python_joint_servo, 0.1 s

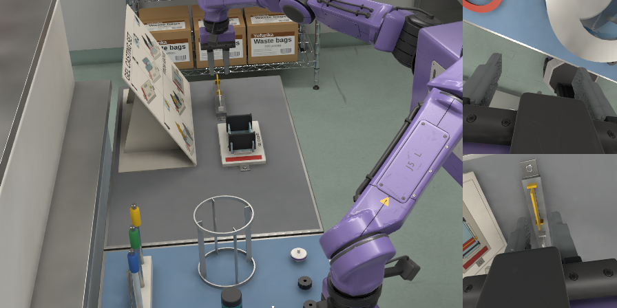R joints 108 49 -43 36 54 -83 57, 371 -776 80, 0 0 -100, -98 21 0, 30. L joints 147 -2 -24 91 36 -71 -9, 521 387 226, 0 0 -100, 0 -100 0, 94. Torso joints 692. Base. Camera 850 1001 1046, -23 -79 -56, -95 30 -4
right.servo_j([1.887, 0.862, -0.756, 0.636, 0.948, -1.444, 0.998])
right.gripper.move(0.030)
left.servo_j([2.570, -0.028, -0.424, 1.588, 0.626, -1.234, -0.154])
left.gripper.move(0.094)
torso.move(0.692)
base.move(0.000, 0.000, 0.000)

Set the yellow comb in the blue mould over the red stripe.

right.servo_j([1.712, 0.910, -0.640, 0.486, 0.980, -1.471, 1.052])
left.servo_j([2.570, -0.029, -0.424, 1.589, 0.626, -1.234, -0.153])
